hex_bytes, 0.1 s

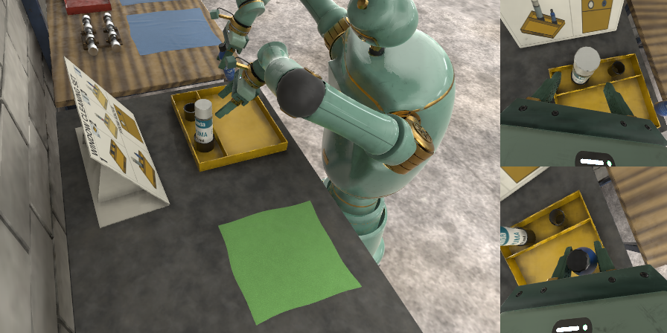R -51 690 1081, -41 91 -7, -17 0 99, 39. L -38 680 844, -65 76 3, 4 0 100, 80. Base. Camera 1686, 5 75 66, 100 -7 0

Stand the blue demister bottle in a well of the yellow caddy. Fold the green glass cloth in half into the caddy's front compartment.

8747B984F800800800BCB80080080080080080044C800800800
